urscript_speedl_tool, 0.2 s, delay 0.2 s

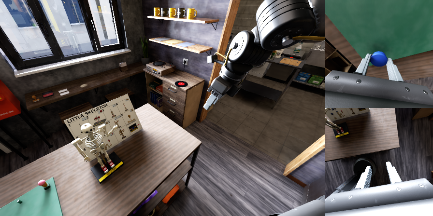R 181 289 384, -18 97 18, 71 0 71, 41. L -765 724 -63, 2 97 -25, 99 1 10, 44. Base. Camera 789, 0 63 78, 100 0 0

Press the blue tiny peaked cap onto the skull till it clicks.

speedl(in_tool([0.000, 0.000, 0.000, 0.00, 0.00, 0.00]), a=5) # right
rq_move(160) # right
speedl(in_tool([0.000, 0.000, 0.000, 0.00, 0.00, 0.00]), a=5) # left
rq_move(176) # left
set_base([0.000, 0.000, 0.00])
